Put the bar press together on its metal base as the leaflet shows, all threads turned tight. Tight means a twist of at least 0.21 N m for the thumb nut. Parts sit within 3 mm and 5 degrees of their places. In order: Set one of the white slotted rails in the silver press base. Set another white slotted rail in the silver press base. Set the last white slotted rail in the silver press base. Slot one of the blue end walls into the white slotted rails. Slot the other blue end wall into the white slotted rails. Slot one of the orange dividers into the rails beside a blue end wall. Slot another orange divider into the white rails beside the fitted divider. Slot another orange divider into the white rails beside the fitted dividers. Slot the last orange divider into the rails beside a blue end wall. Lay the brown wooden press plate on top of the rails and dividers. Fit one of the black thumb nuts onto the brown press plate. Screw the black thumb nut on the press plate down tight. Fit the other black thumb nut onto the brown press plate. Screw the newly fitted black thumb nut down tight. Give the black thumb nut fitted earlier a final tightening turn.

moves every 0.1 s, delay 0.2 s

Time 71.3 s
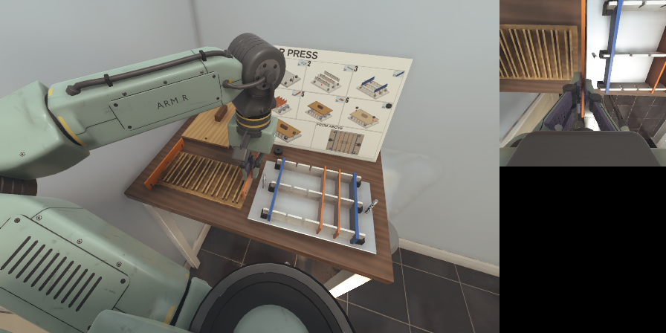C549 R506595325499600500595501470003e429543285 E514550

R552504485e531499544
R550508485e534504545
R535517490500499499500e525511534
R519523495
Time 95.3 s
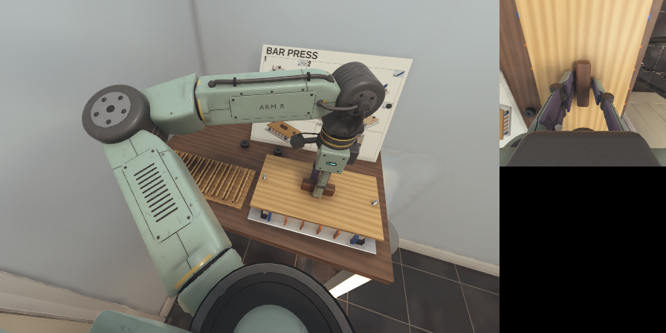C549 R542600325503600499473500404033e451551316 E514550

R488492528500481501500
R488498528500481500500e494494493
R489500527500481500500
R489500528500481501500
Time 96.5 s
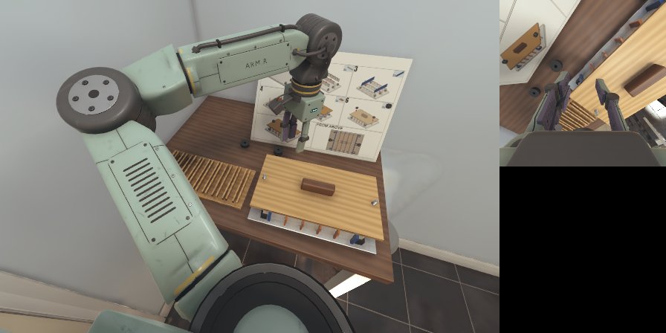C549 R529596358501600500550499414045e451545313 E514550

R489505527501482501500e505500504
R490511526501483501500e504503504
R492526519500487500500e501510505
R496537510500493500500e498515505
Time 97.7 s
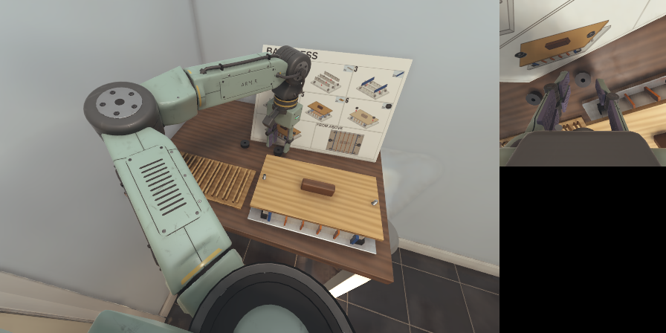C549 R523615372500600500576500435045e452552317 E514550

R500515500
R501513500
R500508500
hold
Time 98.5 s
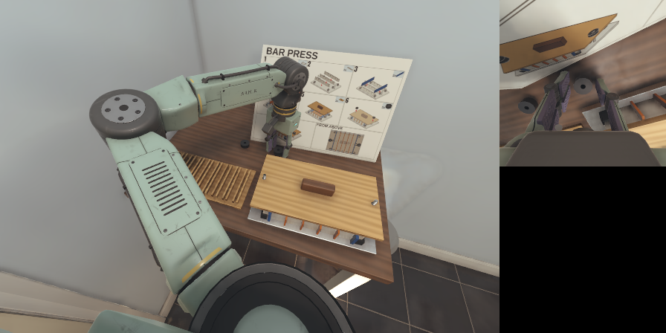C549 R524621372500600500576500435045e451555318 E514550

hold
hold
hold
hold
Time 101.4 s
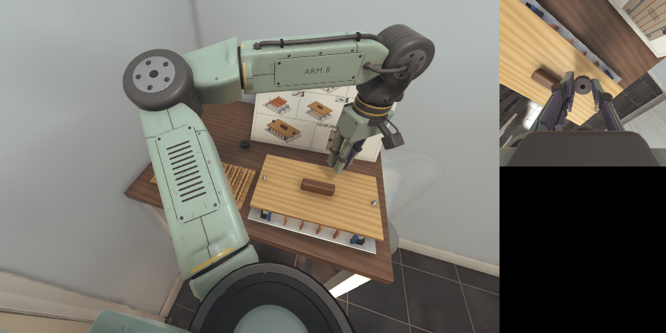C549 R559594333500600500589500545029e471543325 E514550

R520500478499481499500
R520500478499481499500
R520500477500480500500e521499506
R520503478500481500500e523504508
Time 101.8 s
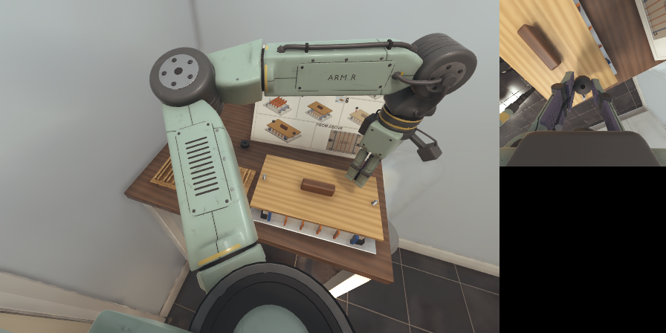C549 R567595323500600500574500568029e478542327 E514550

R516511483500485500500e518504506
R511517488500489500500
R505514493
R502505498500498499500
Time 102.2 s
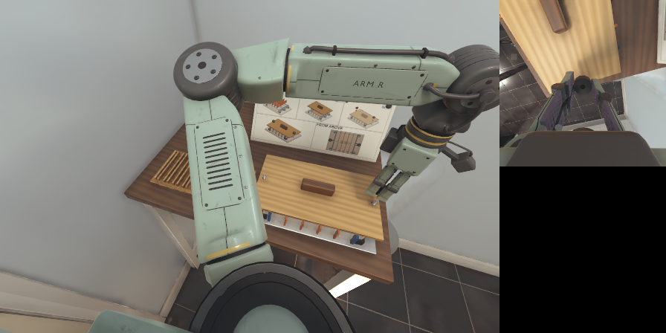C549 R574597315499600500555500583029e486543329 E514550

hold
hold
R500503500
R500505499499500500500
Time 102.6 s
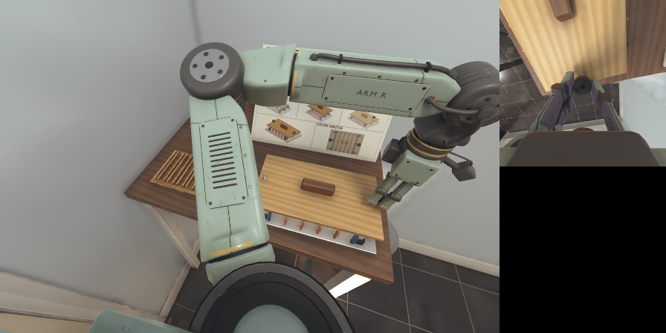C549 R575600314500600500552500585029e486543329 E514550

R500507499
R501507500
R501508500
R500508500
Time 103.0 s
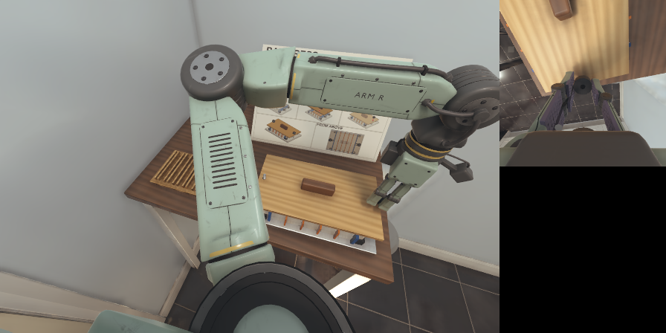C549 R575602314500600499552501585029e486544330 E514550

hold
hold
hold
R500500500500523500500
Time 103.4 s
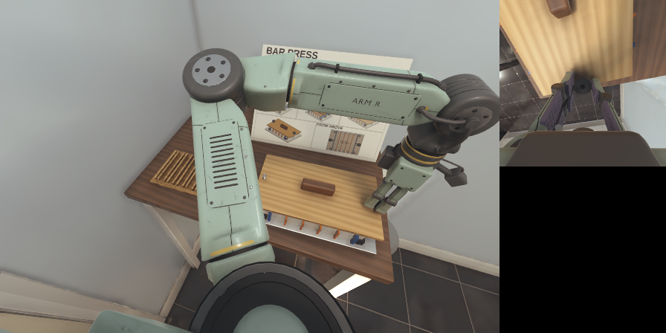C549 R576604314500600499552500585029e487545330 E514550

R500500500500546500500e503518507
R500500500500558500500
R500500500500558500500e504520507
R500500500500557500500
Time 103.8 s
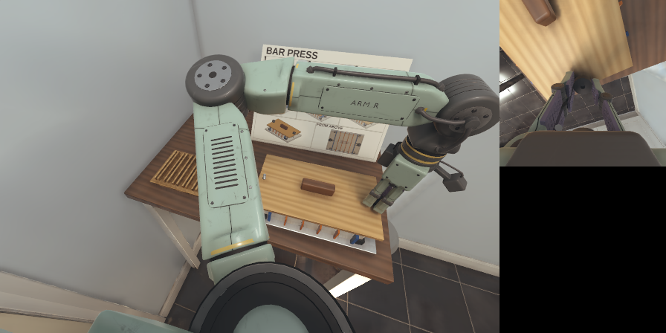C549 R576604314500600499576501565029e487549332 E514550

R500500500500559500500
R500500500500558500500e504514504
R500500500500557500500e500499500
R500500500500558500500e500500500
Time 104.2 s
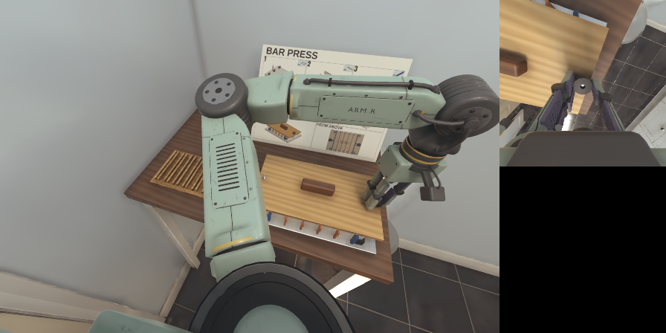C549 R576604314500600500599500488029e489558335 E514550

R500500500500558500500e499496499
R500500500500558500500e499499500
R500500500500558500500e500503501
R500500500500559500500e499500500
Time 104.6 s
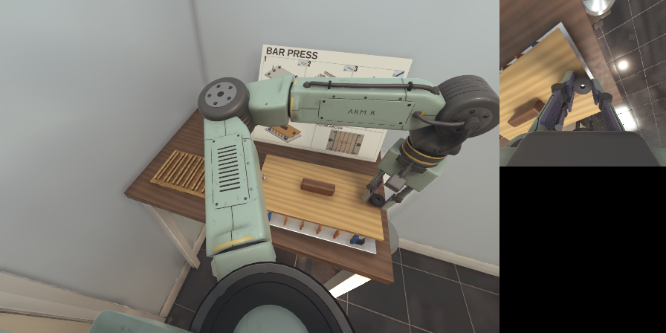C549 R576604314499600500551500414029e489558335 E514550

R500500500500558500500e500501500
R500501501500558500500e498500500
R500501501500559500500e499501500
R500500501500557500500e500504501
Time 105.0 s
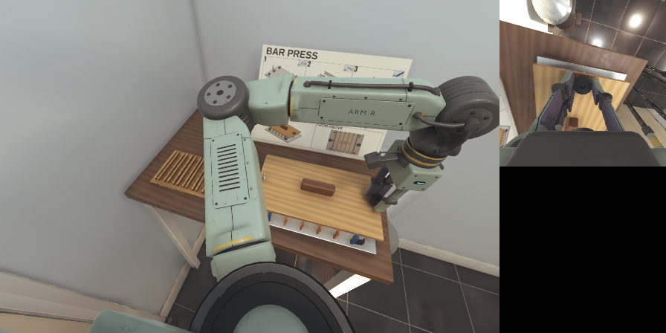C549 R576604314500600500470500405029e489559335 E514550

R500500501500558500500e500498499
R500500501500558500500e499500500
R500500501500558500500e499504501
R500500501500558500500e498500500
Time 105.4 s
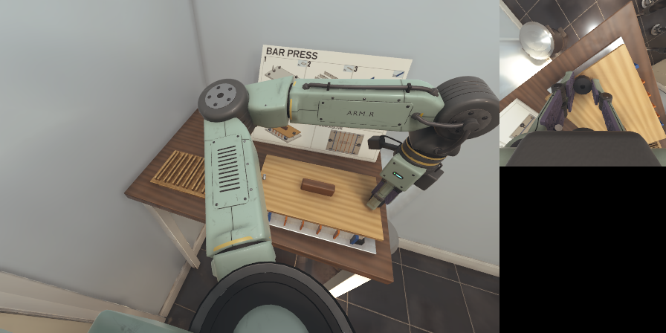C549 R576605314500600500409500458029e489559335 E514550

R500500501500557500500e500501500
R500500501500558500500e497496499
R500500501500559500500e499500500
R500500501500558500500e502505501
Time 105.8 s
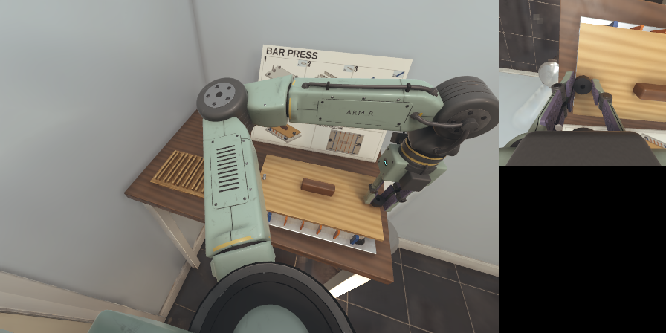C549 R576605314500600500407500538029e489559335 E514550

R500500501500557500500e500500500
R500500501500559500500e500500500
R500501501500554500500
R500500501500535500500e502509502
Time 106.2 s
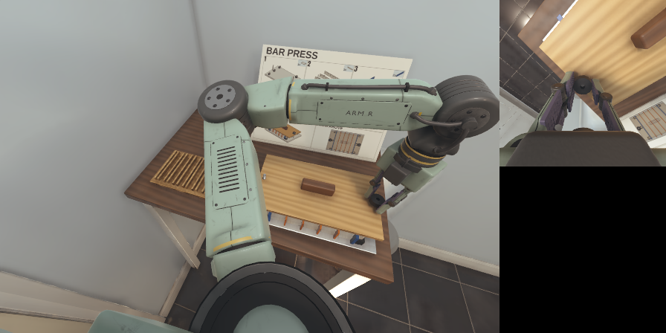C549 R576605314500600499456501590029e489560335 E514550

R500500500500514500500
hold
hold
R500500500500500500510
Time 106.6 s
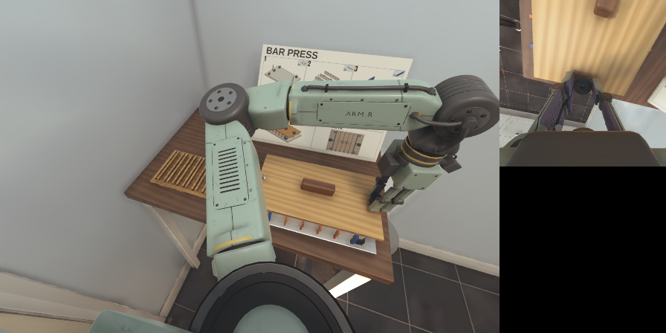C549 R576604314500600499507501600029e490562336 E514550

R500500500500500500509
hold
hold
R500501500500496500500
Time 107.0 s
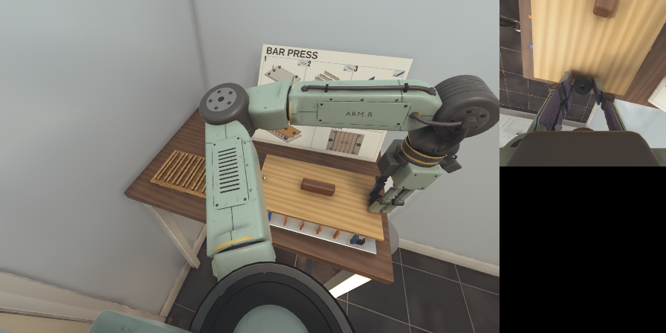C549 R576604314500600499507501600038e490562336 E514550

R500501500500477500500
R500500500500456500500e496484496
R500499500501444500500
R500499500501442500500e495477494
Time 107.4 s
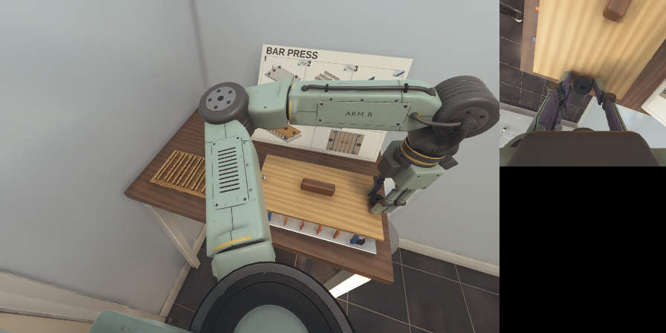C549 R576605314500600499485501599038e489561335 E514550

R500500500500442500500
R500500500500441499500e495478493
R500500500500441499500
R500500500500442500500e498486495
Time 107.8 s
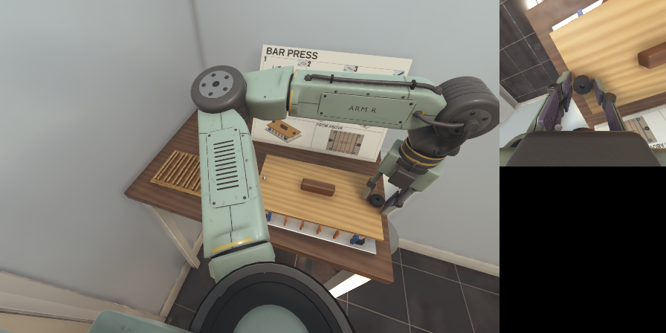C549 R576605314500600500412500548038e487551332 E514550

R500500500499442500500e500493497
R500500500500441500500e501500500
R500500500500442500500e501502501
R500500500500442500500
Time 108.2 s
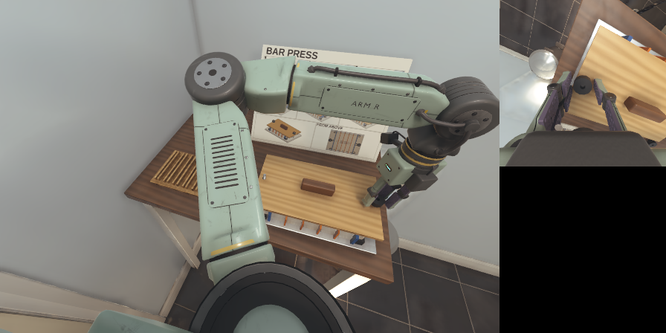C549 R576605314500600500403500477038e487547331 E514550

R500500500500441500500e500500500
R500499500500441500500e500500500
R500500500500442500500e501505502
R500500501500442500500e500500500
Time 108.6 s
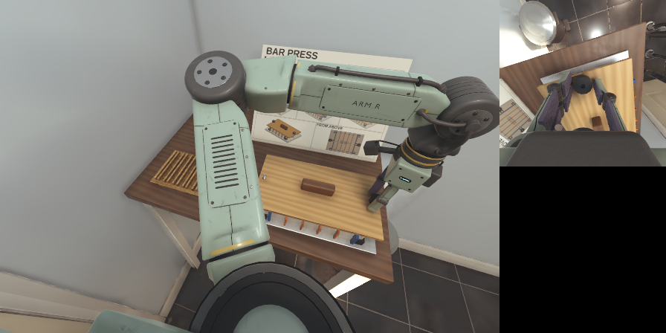C549 R576605314500600500461500408038e487547331 E514550

R500500500500441500500e502503501
R500500500500442500500
R500500499500442500500e499502501
R500500500500442500500
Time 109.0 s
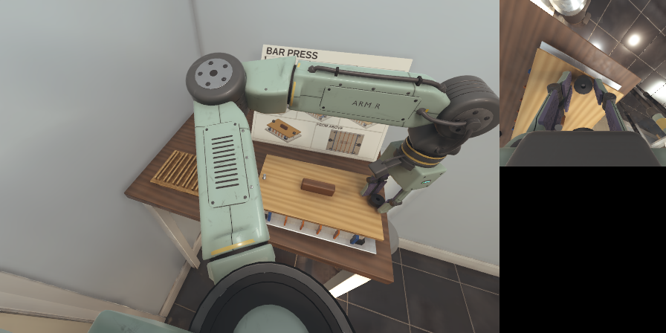C549 R576605314499600500541500409038e487547331 E514550

R501500500500442500500e501504502
R500500500500442500500
R500500499500441500500e499501500
R499500500500441500500e499499499
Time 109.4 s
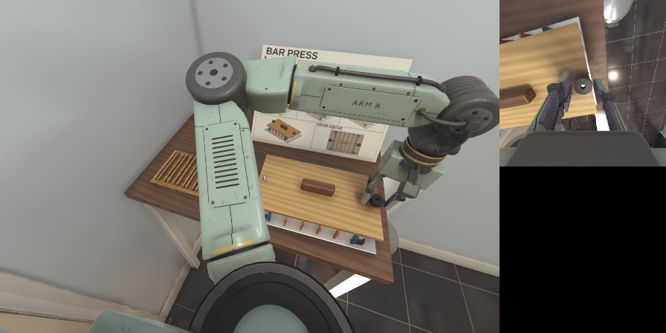C549 R576605314500600499595500469038e487547331 E514550

R500500500500441500500e500503501
R500500500500442500500e499500500
R501500500500442500500
R500500500500446500500
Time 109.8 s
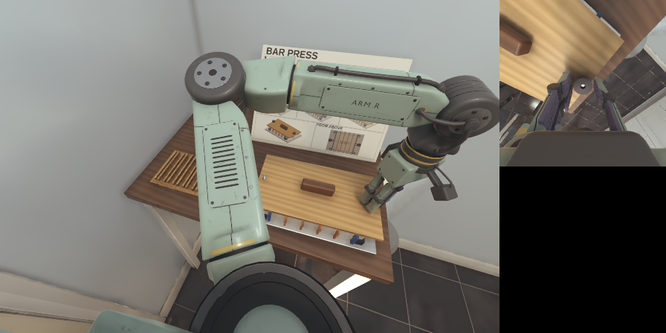C549 R576605314500600499591501541038e487547331 E514550

R500500500500465500500
R500500500
R500500500500498500500
R500500500500500500486
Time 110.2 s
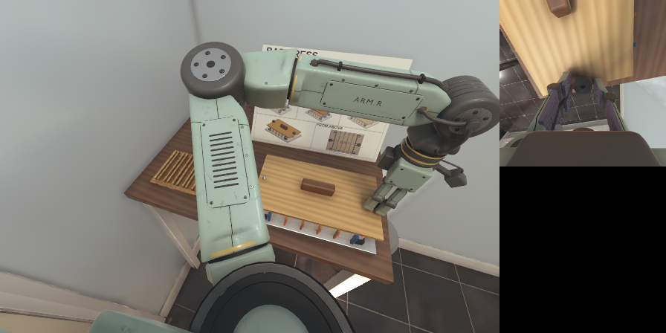C549 R576605314500600499551500586038e486543329 E514550

hold
hold
hold
hold
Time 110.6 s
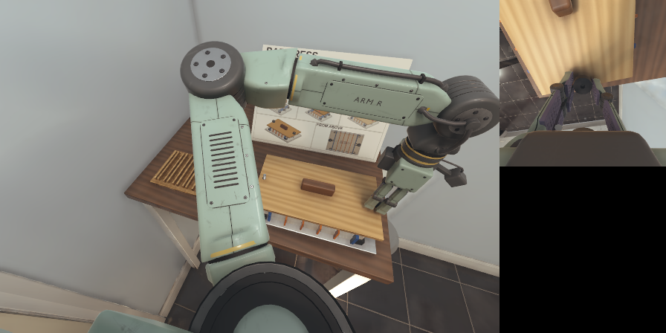C549 R576605314500600500550500586030e486542329 E514550

hold
R499500500500504500494
R499500500500523500500
R499500500500544500500e502517507
R499500500500556500500
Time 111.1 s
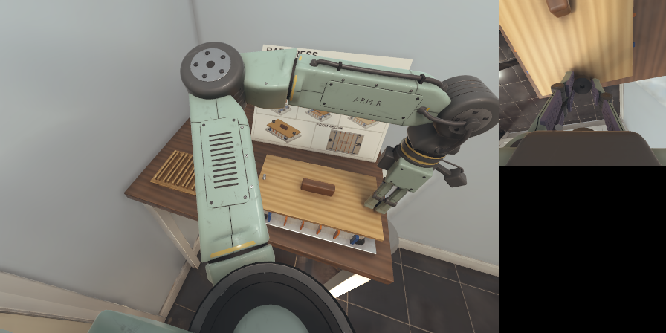C549 R576605314500600500561500579030e486544330 E514550

R499500500500559500500
R499500500500559500500e504521507
R499500500500560500500
R499500500500559500500
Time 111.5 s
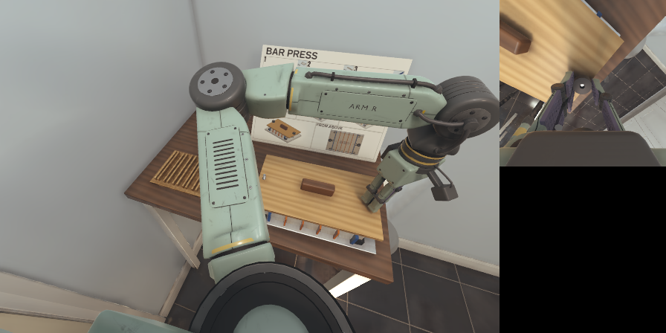C549 R576605314500600499599500510030e488553333 E514550

R499500500500559500500e504515504
R499500501500559500500e501498499
R499500501500559500500
R500500501500559500500e500500500
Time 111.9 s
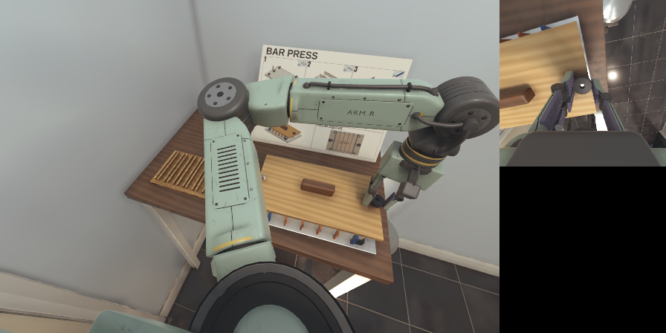C549 R576605314500600499575500433030e489558335 E514550

R500500501500559500500e500499500
R500500501501558500500e500503501
R500500501501559500500e499499500
R500500501500558500500e499500500
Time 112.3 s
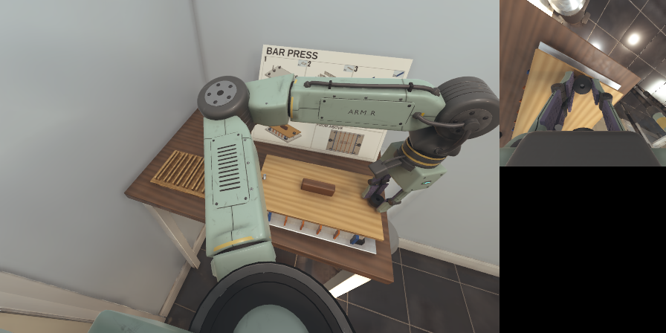C549 R576605314499600500499500400030e490559335 E514550

R500500501500558500500e498497499
R501500501500559500500e499497499
R501500501500558500500e500504501
R501500501500559500500e499500500
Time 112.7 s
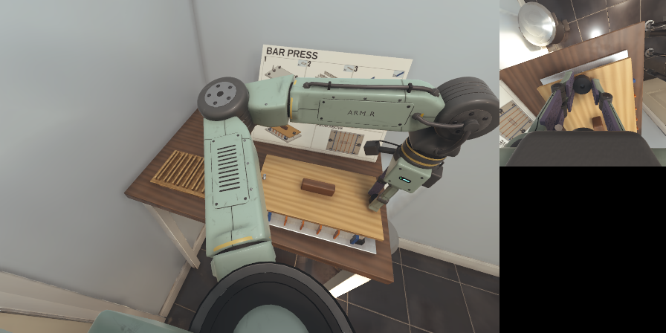C549 R575605314500600500426500433030e489558335 E514550

R501500500500559500500e500500500
R501500500500560500500e499502501
R501500500500559500500e499499500
R501500500499558500500e501501500
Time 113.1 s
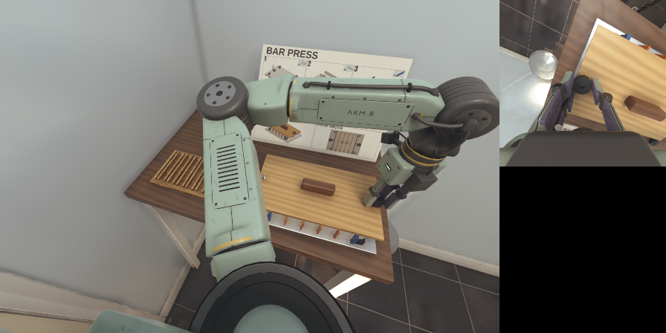C549 R575605314500600501401500511030e489559335 E514550

R501500500499559500500e499500500
R501500500500559500500e500500500
R500500499500559499500e501506501
R500500499500558500500
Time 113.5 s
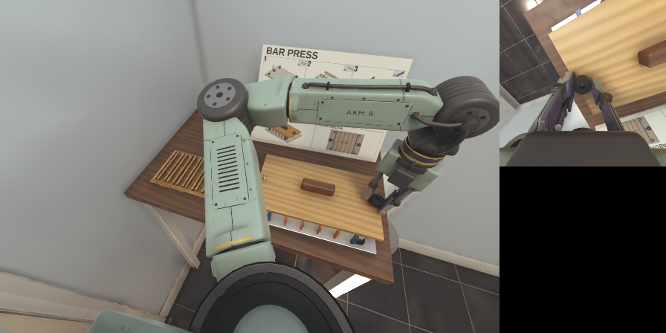C549 R576605314500600500441500581030e489559335 E514550

R500500499500556500500e504518504
R500500499499535500500
hold
R500500499500502500500
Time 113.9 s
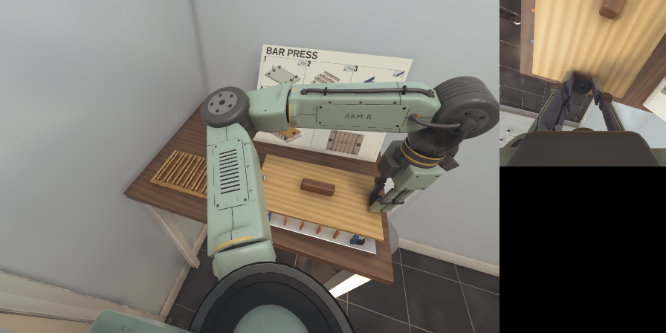C549 R576605314501600500508500600030e490565336 E514550

hold
hold
R500500499500500500510
R500500499500500500508
hold
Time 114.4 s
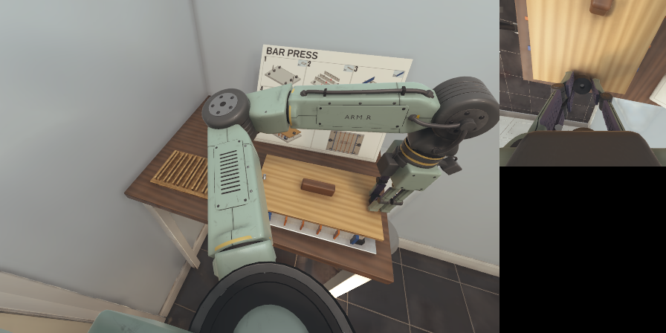C549 R576605314501600500510500599030e490565336 E514550

hold
R500500501499496500500
R500500501500477500500e499491498
R500500500500455500500
